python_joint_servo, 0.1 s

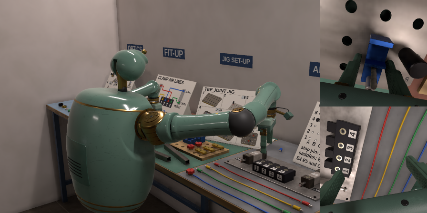R joints 127 69 -108 96 -121 119 -131, 480 -424 172, 0 -1 -100, -89 -45 1, 110. L joints 77 52 -52 67 114 -127 -129, 569 456 58, -1 0 -100, 4 100 0, 43. Torso joints 271. Base. Camera -697 -1320 707, 58 78 -25, 80 -60 -4
right.servo_j([2.220, 1.206, -1.882, 1.680, -2.105, 2.080, -2.286])
right.gripper.move(0.110)
left.servo_j([1.337, 0.903, -0.908, 1.177, 1.991, -2.214, -2.243])
left.gripper.move(0.043)
torso.move(0.271)
base.move(0.000, 0.000, 0.000)

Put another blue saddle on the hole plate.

left.servo_j([1.349, 0.905, -0.912, 1.178, 2.005, -2.230, -2.232])
